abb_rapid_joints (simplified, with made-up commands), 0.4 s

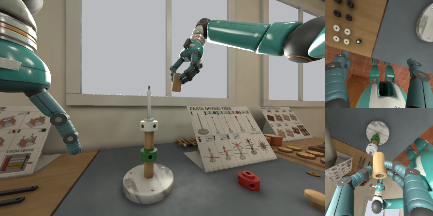R joints 91 75 -48 75 -59 103 18, 482 -286 361, 4 50 -87, -96 -23 -18, 21, tips 0 -19 144, 12 18 146, -12 20 146. L joints 100 47 -71 102 -78 93 -13, 418 64 192, -1 0 -100, 0 -100 0, 126, tips 0 75 145, 12 -74 147, -12 -74 147. Torso joints 486. Base. Head -31 0. Camera 186 -46 256, 86 -51 0, -51 -86 0
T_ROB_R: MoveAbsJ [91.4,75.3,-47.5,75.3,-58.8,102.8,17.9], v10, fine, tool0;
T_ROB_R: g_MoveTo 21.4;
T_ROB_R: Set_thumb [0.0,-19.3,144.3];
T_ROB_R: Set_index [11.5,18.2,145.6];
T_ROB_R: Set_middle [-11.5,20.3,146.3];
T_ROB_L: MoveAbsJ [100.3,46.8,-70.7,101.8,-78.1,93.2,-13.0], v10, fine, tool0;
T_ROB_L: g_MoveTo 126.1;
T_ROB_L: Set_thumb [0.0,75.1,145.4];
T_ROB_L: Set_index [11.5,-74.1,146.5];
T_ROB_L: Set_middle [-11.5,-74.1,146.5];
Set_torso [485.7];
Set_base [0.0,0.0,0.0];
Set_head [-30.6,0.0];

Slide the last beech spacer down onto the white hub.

T_ROB_R: MoveAbsJ [103.5,63.6,-52.9,65.9,-63.6,101.8,46.0], v300, fine, tool0;
T_ROB_R: g_MoveTo 6.5;
T_ROB_R: Set_thumb [0.0,1.3,135.4];
T_ROB_R: Set_index [11.5,3.1,139.6];
T_ROB_R: Set_middle [-11.5,1.2,139.3];
T_ROB_L: MoveAbsJ [100.4,46.7,-70.7,101.8,-78.1,93.2,-12.9], v10, fine, tool0;
Set_base [0.0,-0.1,0.0];
